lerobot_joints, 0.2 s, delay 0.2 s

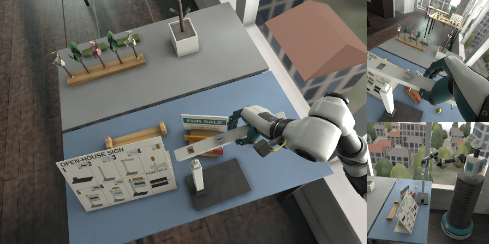R joints 46 52 103 -142 98 -131, 532 -376 1271, 35 19 -92, 74 -65 15, 25, tips 16 26 124, 23 66 125, 6 65 125, -10 43 56, -22 42 51. Torso joints 441. Base. Camera 470 -88 1891, 30 -36 -88, -87 -48 -9
{"j1.pos": 46.2, "j2.pos": 51.8, "j3.pos": 103.1, "j4.pos": -142.0, "j5.pos": 97.9, "j6.pos": -130.5, "grip.pos": 26, "thumb_x.pos": 16.2, "thumb_y.pos": 25.9, "thumb_z.pos": 124.1, "index_x.pos": 22.9, "index_y.pos": 65.7, "index_z.pos": 125.1, "middle_x.pos": 5.9, "middle_y.pos": 65.5, "middle_z.pos": 125.4, "ring_x.pos": -10.0, "ring_y.pos": 43.2, "ring_z.pos": 55.9, "little_x.pos": -21.9, "little_y.pos": 42.2, "little_z.pos": 51.1, "t1.pos": 440.7, "forward.pos": 0.0, "left.pos": 0.0, "turn_left.pos": 0.0}

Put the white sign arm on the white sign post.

{"j1.pos": 40.6, "j2.pos": 51.9, "j3.pos": 108.3, "j4.pos": -144.6, "j5.pos": 95.2, "j6.pos": -131.8, "grip.pos": 10, "thumb_x.pos": 18.4, "thumb_y.pos": 45.8, "thumb_z.pos": 118.1, "index_x.pos": 21.7, "index_y.pos": 54.7, "index_z.pos": 121.5, "middle_x.pos": 6.0, "middle_y.pos": 56.5, "middle_z.pos": 121.9, "ring_x.pos": -10.1, "ring_y.pos": 43.4, "ring_z.pos": 55.7, "little_x.pos": -21.6, "little_y.pos": 42.3, "little_z.pos": 51.2, "t1.pos": 440.6, "forward.pos": 0.1, "left.pos": 0.0, "turn_left.pos": 0.0}
